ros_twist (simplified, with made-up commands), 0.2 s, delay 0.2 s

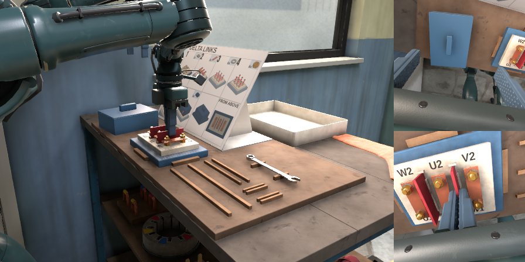R 471 48 81, 0 0 -100, 0 -100 0, 3. L 497 320 266, 0 0 -100, 0 -100 0, 110. Base. Camera 79 -711 355, 50 81 -31, 85 -53 0

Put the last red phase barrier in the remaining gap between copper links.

right_twist: {linear: {x: 0.000, y: 0.000, z: 0.018}, angular: {x: 0.00, y: 0.00, z: 0.00}}
right_gripper: {position: 0.018}
left_twist: {linear: {x: -0.040, y: 0.030, z: -0.165}, angular: {x: 0.00, y: 0.00, z: 0.15}}
left_gripper: {position: 0.060}
cmd_vel: {linear: {x: 0.000, y: 0.000}, angular: {z: 0.00}}
